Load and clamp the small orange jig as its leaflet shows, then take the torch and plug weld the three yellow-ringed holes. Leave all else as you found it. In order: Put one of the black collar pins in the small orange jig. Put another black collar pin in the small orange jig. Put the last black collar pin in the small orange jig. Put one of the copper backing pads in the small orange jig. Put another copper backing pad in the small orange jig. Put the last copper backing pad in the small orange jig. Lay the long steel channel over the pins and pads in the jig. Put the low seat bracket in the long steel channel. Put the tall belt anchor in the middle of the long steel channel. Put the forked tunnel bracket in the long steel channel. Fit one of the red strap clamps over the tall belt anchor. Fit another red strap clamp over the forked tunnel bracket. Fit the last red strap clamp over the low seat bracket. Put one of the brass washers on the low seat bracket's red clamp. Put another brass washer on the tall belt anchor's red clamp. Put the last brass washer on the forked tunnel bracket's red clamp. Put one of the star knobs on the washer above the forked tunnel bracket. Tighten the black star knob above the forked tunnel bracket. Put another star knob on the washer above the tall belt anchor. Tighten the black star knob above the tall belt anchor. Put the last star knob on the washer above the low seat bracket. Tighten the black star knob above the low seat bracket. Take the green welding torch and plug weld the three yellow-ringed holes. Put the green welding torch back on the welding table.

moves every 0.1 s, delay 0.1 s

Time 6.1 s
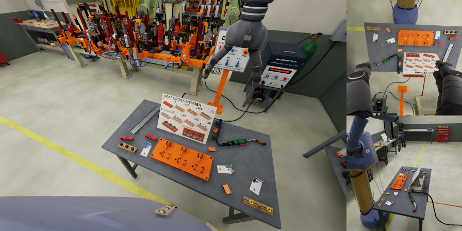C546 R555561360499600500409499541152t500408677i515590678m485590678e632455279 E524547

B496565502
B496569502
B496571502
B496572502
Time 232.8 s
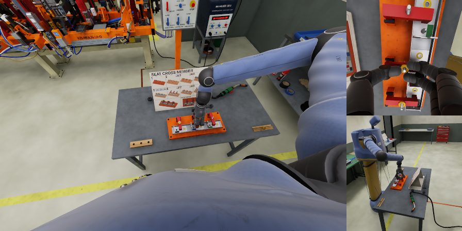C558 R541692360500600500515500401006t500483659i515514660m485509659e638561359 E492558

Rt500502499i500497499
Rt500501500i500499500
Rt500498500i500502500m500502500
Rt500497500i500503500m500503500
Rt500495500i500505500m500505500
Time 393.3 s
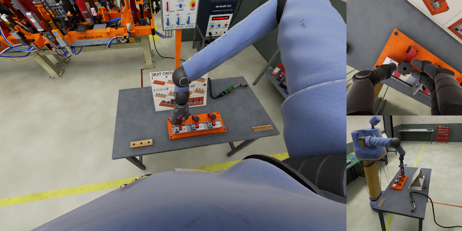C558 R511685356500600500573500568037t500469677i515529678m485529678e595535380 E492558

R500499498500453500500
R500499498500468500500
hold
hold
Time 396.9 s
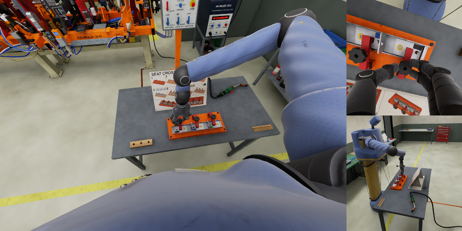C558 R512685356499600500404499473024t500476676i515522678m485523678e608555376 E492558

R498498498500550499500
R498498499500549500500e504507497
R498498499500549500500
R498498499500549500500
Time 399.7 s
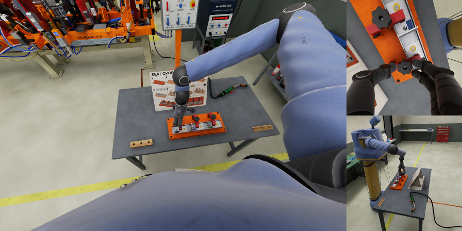C558 R512685356500600500476500403038t500469677i515529678m485530679e606551377 E492558

hold
hold
R500498499501501500500t500502500i500498500m500496499
R500498499500502500500t500505500i500495500m500494499
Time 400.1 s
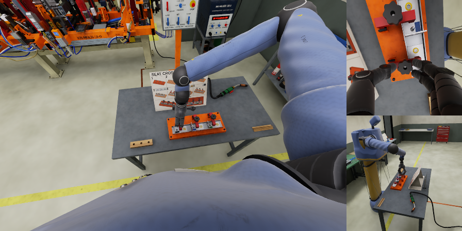C558 R512685356500600500488500401038t500469677i515529678m485530679e605550378 E492558

R499499499500505500500m500494500
R499499499500508500500t500505500i500495500m500495500
R499499498500514500500t500505500i500501500m500501500
R500499498500522500500t500504499i500497499m500497499
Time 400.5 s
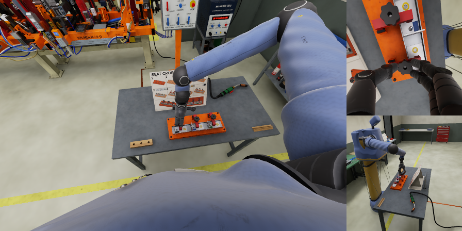C558 R512685356500600500481500402029t500473677i515525678m485525678e605550377 E492558

R500499498500533500500t500511496i500492497m500491497e505506497
R500499498500543500500t500518492i500485495m500485495
R499499498500548500500t500518493m500485495
R499498498500549500500i500489496e505507497
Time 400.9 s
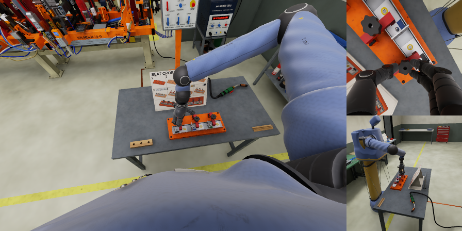C558 R512685356499600500440500420025t500475676i515522677m485524678e607552377 E492558

R498498499500549499500t500518493i500490497m500484495
R496498500500549499500i500493498m500482494
R496498501500545500500e506508497
R497498502501529500500i500494498e505504498
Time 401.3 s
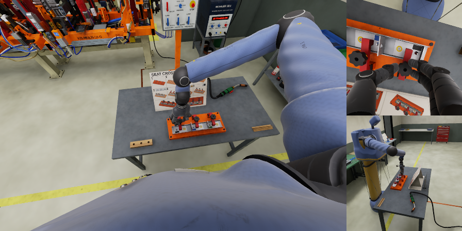C558 R512685355500600499403500476023t500476676i515518676m485525678e607557377 E492558

R498498503501512500500
Ri500498499
hold
Rt500513496i500499500m500486496
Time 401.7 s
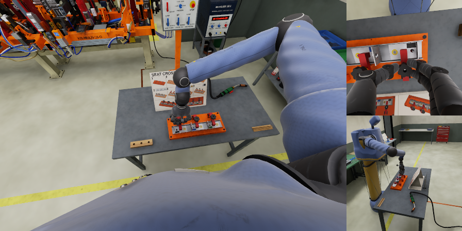C558 R512686355500600499400500501022t500476676i515516676m485526678e608558376 E492558

Rt500504499m500496499
Rt500499500i500501500m500501500
Rt500498500i500502500m500502500
Rt500497500i500504500m500503500
Rt500496500i500505500m500504500
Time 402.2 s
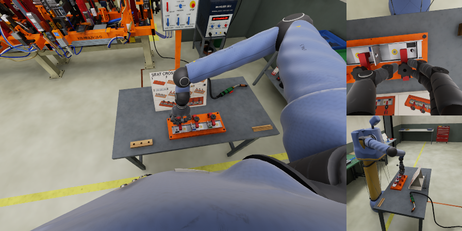C558 R512686355500600500400500501026t500474676i515518677m485527678e608558376 E492558

Rt500495500i500510500m500502500
Rt500495500i500511501
Rt500498500i500511501
Ri500504501
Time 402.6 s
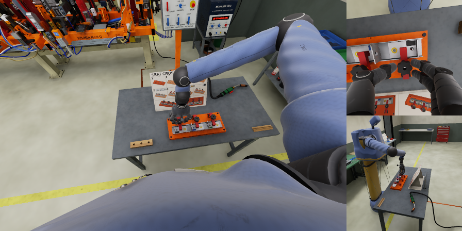C558 R512686355500600500400500502037t500469676i515527677m485530678e608558376 E492558

Ri500500501
hold
hold
hold
R499490499
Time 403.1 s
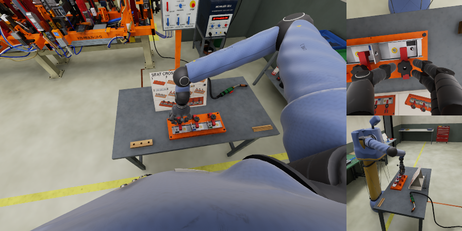C558 R512686355500600500400500502039t500468676i515530678m485530678e608558376 E492558

R499482499
R499480499
R499486498
R500492499
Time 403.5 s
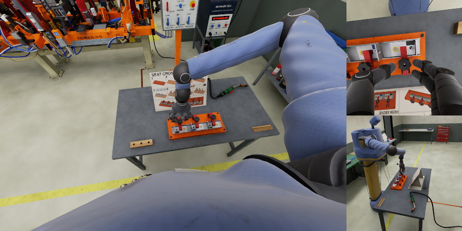C558 R512680356500600500400500502039t500468676i515530678m485530678e609554376 E492558

hold
R499498499
hold
hold
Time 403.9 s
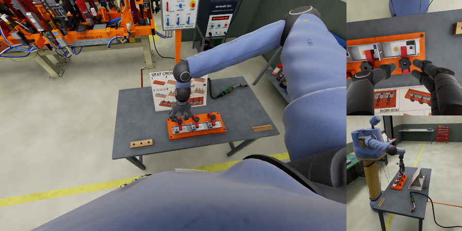C558 R512678356500600500400500502039t500468676i515530678m485530678e609553376 E492558

hold
Rt500497502i500503501m500503501
Rt500483505i500517504m500517504
Rt500466506i500533504m500533504
Rt500449500i500550500m500550500
Rt500459497i500545496m500545496
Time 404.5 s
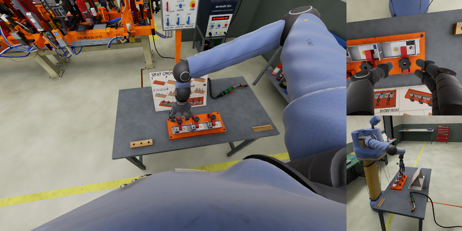C558 R512678356500600500400500502070t500453681i515545682m485545682e609553376 E492558

Rt500472494i500530495m500530495
Rt500490497
Rt500494498
hold
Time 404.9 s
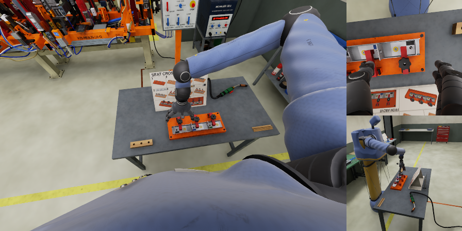C558 R512678356500600500400500502152t500411678i515589679m485589679e609553376 E492558

R500493499t500507499i500492500m500492500
R500483500t500512500i500488500m500488500e505485499
R508479506500494500500e515483494
R520486515500486500500t500509499i500490499m500490499
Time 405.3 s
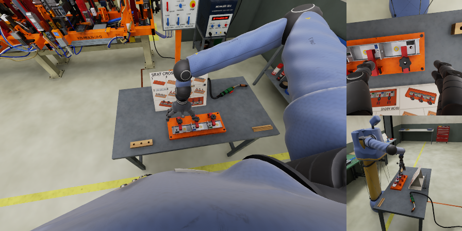C558 R512675356500600500400500502144t500416677i515583679m485583679e610550375 E492558

R534496525500478500500t500507499i500490499m500490499
R544503533500472500500t500506500i500489500m500489500e546494476
R548505536500469500500t500506500i500488500m500488500e546493474
R547506536500469500500t500507500i500488500m500488500e540496475
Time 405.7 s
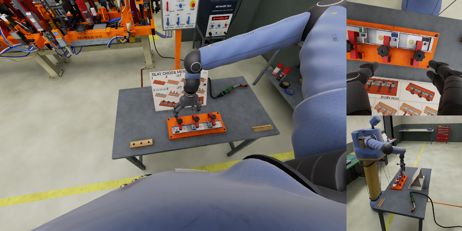C558 R525672366500600500404499473121t500426677i515570678m485570678e624546369 E492558

R547506537501469499500t500508500i500488500m500488500e537496476
R548506537501468499500t500508500i500488500m500488500e535497476
R549505538501467500500t500508500i500488500m500488500e530498477
R550506538501467500500t500508500i500488496m500488496e526497479
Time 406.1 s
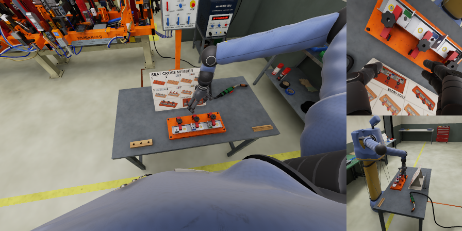C558 R546676382500600499426499433099t500434677i515556678m485556678e640544359 E492558

R549506538501468500500t500509500i500495500m500495500e523498481
R549506538501468500500t500510500i500495496m500495496e517497485
R549505538501467500500t500510500
R549505538502467500500t500511495
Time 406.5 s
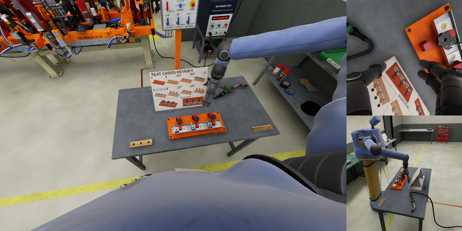C558 R567679398499600499465499406079t500444677i515546677m485546676e649542351 E492558

R550506537502468499500t500503500i500496499m500496499
R549506537501468499500t500502500i500501500m500501500e503497497
R548505538501467499500t500502498i500501500m500501500e499495501
R549505539501467499500e497497503
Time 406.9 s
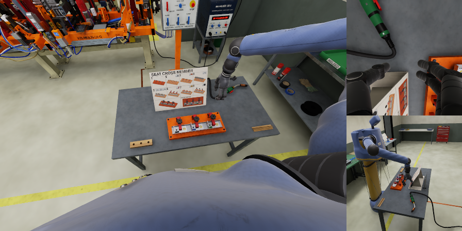C558 R588682414499600499512499401067t500452676i515542674m485542674e652540348 E492558

R549506538501468500500e496505504
R546506536502469500500e500518501
R542506532502472499500e499523502
R534507525501477499500
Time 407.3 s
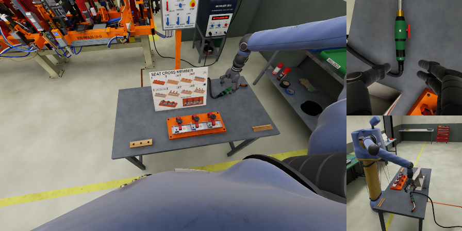C558 R609685431499600499556500417065t500455672i515544674m485544673e652542348 E492558

R522511517501484499500
R509511509501492499500
R502511501
R499505499
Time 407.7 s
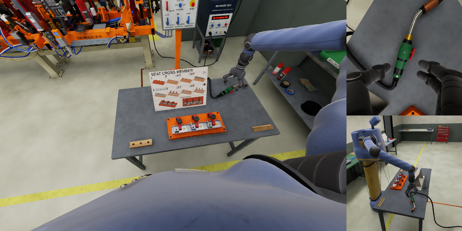C558 R619690439500600499574500433065t500456672i515544674m485544673e649546350 E492558

hold
R500498498501500500500
hold
hold
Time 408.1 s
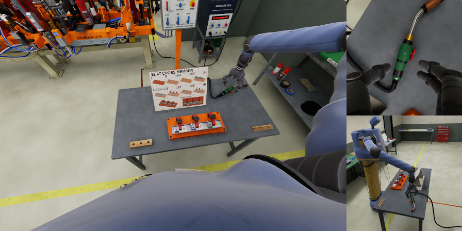C558 R620691439500600500574500433065t500456672i515544674m485544673e649547350 E492558

hold
R499509501500501500500
R499520502
R499525501500501500500
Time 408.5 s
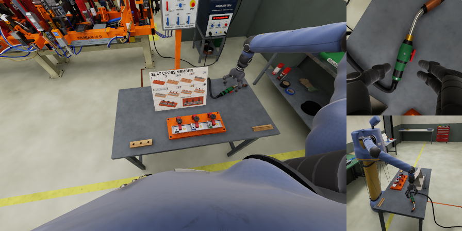C558 R620693439500600500574500433065t500456672i515544674m485544673e649548351 E492558

R499522500
R499519498
R499514498
R499508498
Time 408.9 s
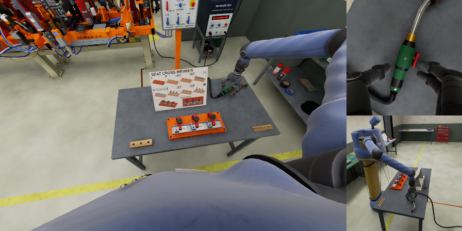C558 R620703440500600500573500432065t500456672i515544674m485544673e646554353 E492558

R499501499
hold
hold
hold
hold
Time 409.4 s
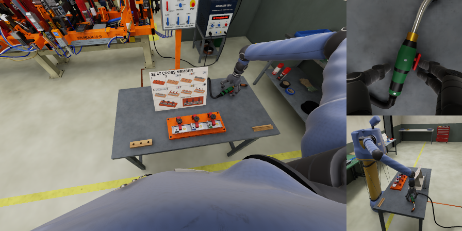C558 R620705440500600500573500432065t500456672i515544674m485544673e646555353 E492558

R499500499t500504493i500495492m500495492
R499502499t500504492
R499504499t500504493i500495493m500495493
R499504499t500502496i500501502m500496493
R499504499i500501503m500495494
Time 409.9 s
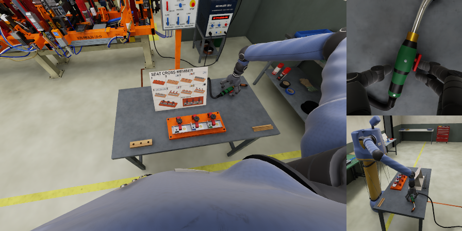C558 R620707440500600500573500432056t500460665i515539666m485538666e645556354 E492558

R499504499t500501498
R499505499t500502497m500496498
R499506499t500503496m500495500
Rt500503497m500495500
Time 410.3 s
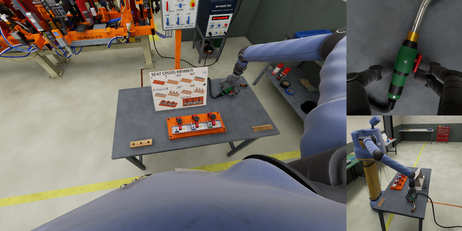C558 R620708440501600500573499432052t500462662i515540667m485533660e644557355 E492558

Rt500503498m500495500
Rm500495500
Rt500498503m500495500
Rt500497503m500495500
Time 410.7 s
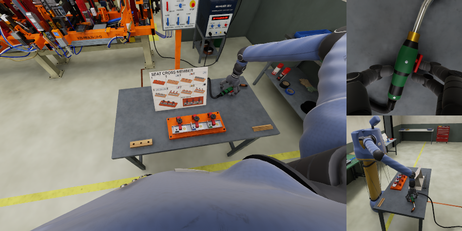C558 R620708441502600499573498432046t500465659i515541667m485527660e644557356 E492558

R500505498m500495500
Rm500495500
Rm500495500
Rm500495500
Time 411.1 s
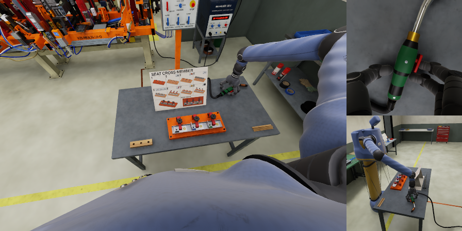C558 R620708441502600499573498432046t500462662i515541666m485521660e644557356 E492558

Rm500495500
Rm500495500
Rt500506496i500494499m500497498
Rt500512495i500489498m500494496
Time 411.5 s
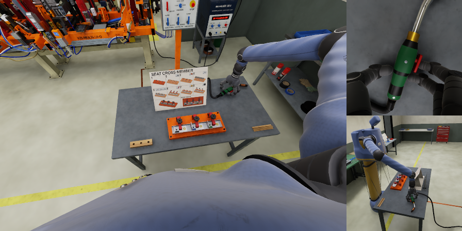C558 R620708441502600499573498432044t500462662i515540666m485517661e644557356 E492558

Rt500515494i500485497m500492495
Ri500487498
Rt500512495i500489498m500491496
Rt500514494i500490495m500489496
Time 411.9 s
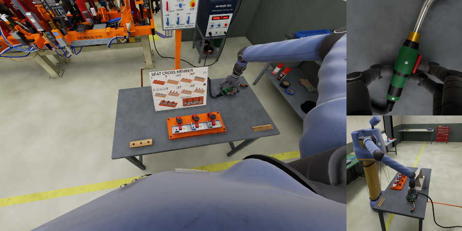C558 R620709440501600500573499432037t500466659i515535664m485516659e644557355 E492558

R500500497501499501500
R501491494503496498500
R504481489505492496500e518492485
R508476482505486498500e527492477
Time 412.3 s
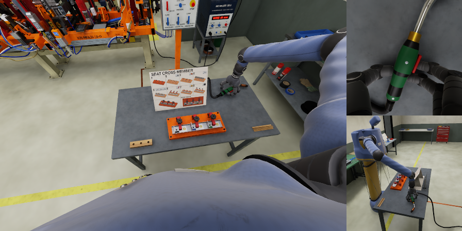C558 R620708439502600501575499434037t500466659i515535663m485516659e645556353 E492558

R512475476503481502500e530492474
R514477471501478505500m500488494e530490471
R514480470501477508500
R513484470502477510500
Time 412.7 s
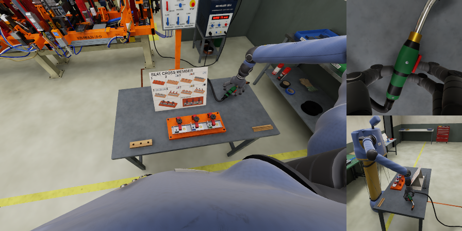C558 R624701431500600506588503453037t500466660i515535663m485516660e658552341 E492558

R512486473503477513500
R508483478504478515500
R506481484504480517500
R503481488505482518500
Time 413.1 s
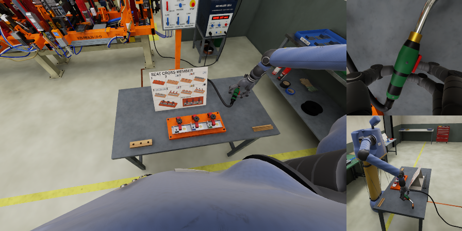C558 R628696421481598507596520482037t500466660i515535663m485516660e671550326 E492558

R503483490506484520500
R503483491507487521500i500490497m500487492
R504483491507489522500
R504482490506492524500
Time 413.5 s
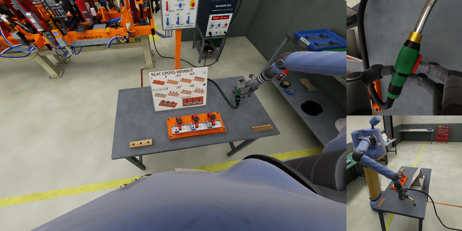C558 R629691417455589508589545505037t500466660i515536662m485516661e677552316 E492558

R504482488505495525500
R503482486503497526500
R501484486502498526500e501518495
R499486486501499524500e500519498
